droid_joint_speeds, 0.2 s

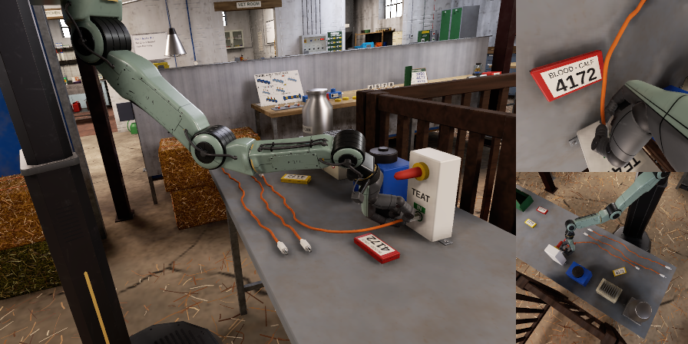R joints 56 40 56 26 -72 -165, 577 -594 45, 58 -65 -49, 18 69 -70, 0, tips 24 44 127, 25 67 130, 8 52 89, -14 49 79. Torso joints 680. Base. Camera -129 -1016 482, 51 79 -34, 82 -57 -9

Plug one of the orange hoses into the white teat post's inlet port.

[-0.05, 0.12, -0.21, -0.01, 0.11, 0.00, 1.00, 0.005, 0.015, -0.009, 0.004, -0.015, -0.010, 0.000, -0.005, -0.005, 0.000, 0.000, -0.006, 0.000, -0.001, 0.000, 0.00]
